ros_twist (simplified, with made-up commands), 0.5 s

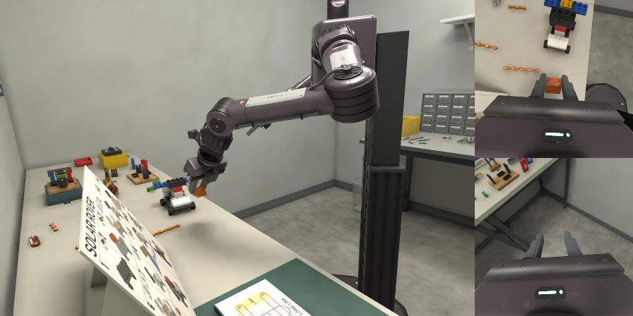R 458 -387 968, 77 0 -64, 0 -100 0, 42. L 469 344 928, 48 -36 -80, -61 -79 -1, 30. Base. Camera 126 1140 1233, 25 -94 -25, -97 -24 -6

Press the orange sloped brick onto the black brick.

right_twist: {linear: {x: 0.000, y: 0.000, z: 0.000}, angular: {x: 0.00, y: 0.00, z: 0.00}}
right_gripper: {position: 0.042}
left_twist: {linear: {x: 0.148, y: -0.123, z: 0.063}, angular: {x: -0.01, y: 0.00, z: -0.22}}
left_gripper: {position: 0.000}
cmd_vel: {linear: {x: 0.000, y: 0.000}, angular: {z: 0.000}}
